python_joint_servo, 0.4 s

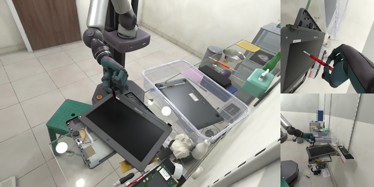R joints 70 38 22 88 -101 -35 -10, 554 -443 107, 63 -62 -47, 68 73 -5, 0, tips 18 36 107, 19 55 108, 6 45 63, -10 43 56, -22 42 51. Torso joints 582. Camera 878 -664 503, -48 53 -70, 65 75 12
arm.servo_j([1.213, 0.668, 0.388, 1.544, -1.758, -0.615, -0.166])
arm.gripper.move(0.000)
arm.move_thumb(0.018, 0.036, 0.107)
arm.move_index(0.019, 0.055, 0.108)
arm.move_middle(0.006, 0.045, 0.063)
arm.move_ring(-0.010, 0.043, 0.056)
arm.move_little(-0.022, 0.042, 0.051)
torso.move(0.582)

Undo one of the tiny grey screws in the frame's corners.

arm.servo_j([1.330, 0.578, 0.453, 1.736, -1.641, -0.629, -0.374])
arm.move_thumb(0.020, 0.043, 0.103)
arm.move_index(0.020, 0.048, 0.104)
arm.move_ring(-0.011, 0.044, 0.056)
arm.move_little(-0.022, 0.042, 0.052)
